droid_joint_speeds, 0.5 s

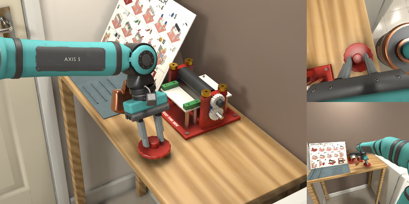R joints 5 -9 116 -23 75 -82, 537 -125 46, -4 -37 -93, -99 11 0, 35. Base. Camera -31 -902 837, 49 66 -57, 81 -59 0

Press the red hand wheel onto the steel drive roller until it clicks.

[0.11, 0.00, -0.12, 0.20, 0.05, -0.19, 0.86, 0.000, 0.000, 0.000]
